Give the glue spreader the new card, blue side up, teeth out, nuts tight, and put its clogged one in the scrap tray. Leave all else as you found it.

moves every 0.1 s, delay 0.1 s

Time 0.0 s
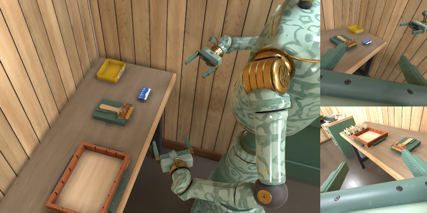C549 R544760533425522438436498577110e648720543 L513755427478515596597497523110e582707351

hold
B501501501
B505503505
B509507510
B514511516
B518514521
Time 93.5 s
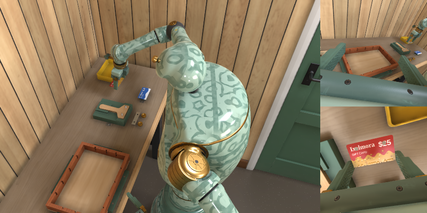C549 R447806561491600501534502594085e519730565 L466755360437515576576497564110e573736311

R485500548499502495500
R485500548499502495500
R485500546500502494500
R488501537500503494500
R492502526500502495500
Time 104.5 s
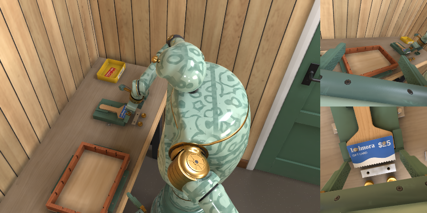C549 R465814509470595509528500596102e523743561 L466755360437515576576497564110e573736311

R519501495500498498500
R519506495
R515510497
R508507498
hold
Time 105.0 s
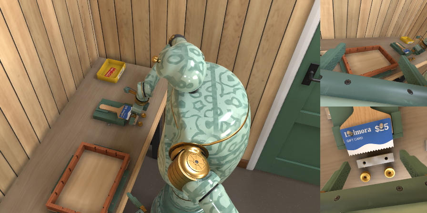C549 R472817507471595508527500596102e525743561 L466755360437515576576497564110e573736311

hold
R500500500
R500501500
R500505500
R500509500
R500511501
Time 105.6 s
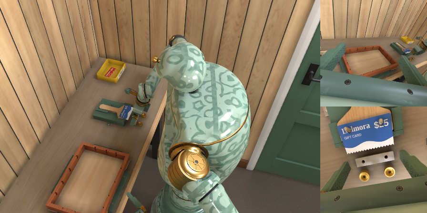C549 R472819507471595508527500596102e525744561 L466755360437515576576497564110e573736311

R500511501
hold
hold
hold
R501500500500500500460
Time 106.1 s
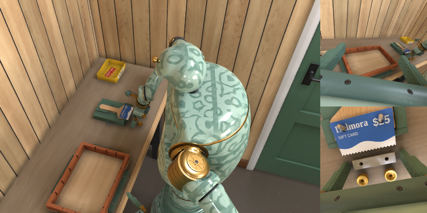C549 R472822507471595508527500596102e526745560 L466755360437515576576497564110e573736311

R500500500500500500460
R500500500500500500460
R500500500500500500490
R500500500500500500490
R500500500500500500490
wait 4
R500490500500501500500
R500479500
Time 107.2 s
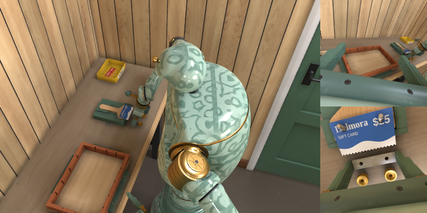C549 R472822507471595508527500596085e526745560 L466755360437515576576497564110e573736311

R499469500500501500500
R497465501
R485470504
R473480507
R473493507
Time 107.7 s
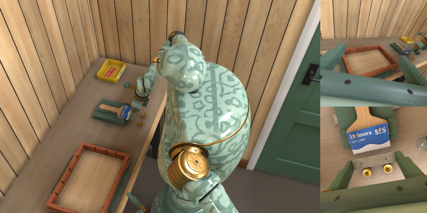C549 R466806509472595509528500596085e522739563 L466755360437515576576497564110e573736312

R480502505
R491504502
R497501500
hold
hold
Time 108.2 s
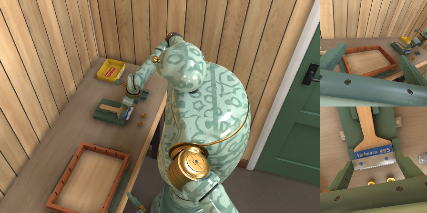C549 R461806510471595509528500596085e520740562 L466755360437515576576497564110e573736311

R495500502
R491500504
R492501503
R495502502
R498503500
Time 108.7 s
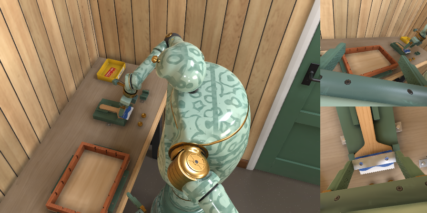C549 R458807511472595509528500596085e519741561 L466755360437515576576497564110e573736311

R500505500
hold
hold
hold
R500503500
R500506500
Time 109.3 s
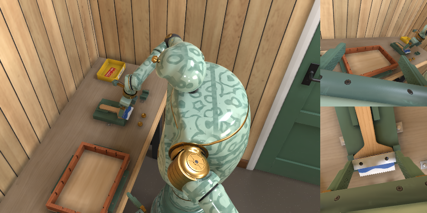C549 R457808511471595509528500596085e519742561 L466755360437515576576497564110e573736311

R501506500
R501505500500500500517
R500503500
hold
R500500500
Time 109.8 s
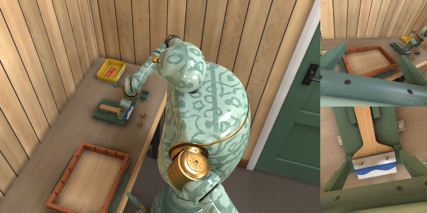C549 R458811511472595509528500596102e519743560 L466755360437515576576497564110e573736311

hold
hold
R500493500
R502487498500499499500
R510487493501494496500
R519492488501489493500
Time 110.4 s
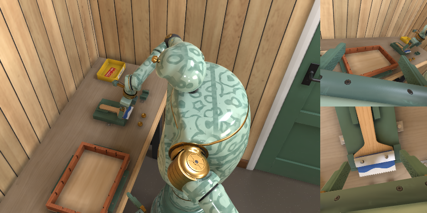C549 R459807510473596508524499597102e519742561 L466755360437515576576497564110e573736311

R526496483500487492500
R529499479500487491460
R531504479500487491460
R529509480500486491460
R522517486499486492470
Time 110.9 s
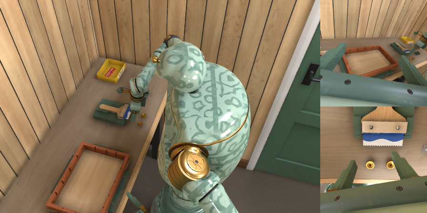C549 R475808500487599504499496600062e518744560 L466755360437515576576497564110e573736311

R514523491499486492500
R508521496498487492500
R504515498498488492500
R501507500499492495500
hold
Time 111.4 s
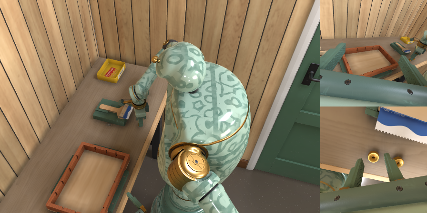C549 R479817498500600500476500597042e517748557 L466755360437515576576497564110e573736311

hold
R500505500500500500494
R500511500
R501513500
R501511501
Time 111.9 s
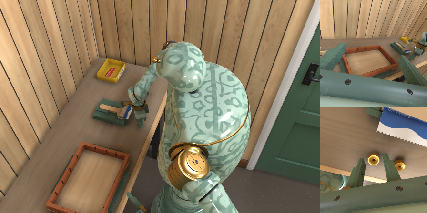C549 R479822498501600500476500597036e517750557 L466755360437515576576497564110e573736311

R501506500
hold
R500500500
R500500500500500500464
hold
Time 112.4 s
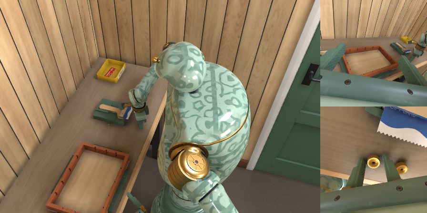C549 R479823498500600500476500597024e518750556 L466755360437515576576497564110e573736311

hold
hold
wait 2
R500493500
R500487500500499500500
R500483500500493500500
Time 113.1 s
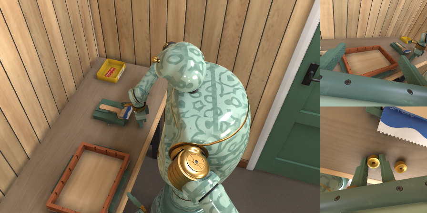C549 R479819497500600500474500597024e517749557 L466755360437515576576497564110e573736311

R499481500500486500500
R498480501500483500500
R497481501500483500500
R494482502499483500500
R490483503500483500500
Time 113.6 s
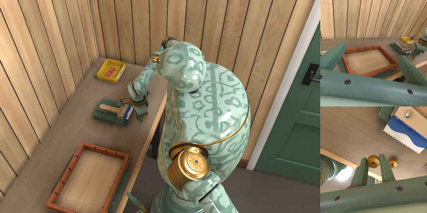C549 R478810498500600500448500586024e516744559 L466755360437515576576497564110e573736311

R483485505500483500500
R476489508500483500500
R471493510500483500500
R469497510500483500500
R471500509500483500500
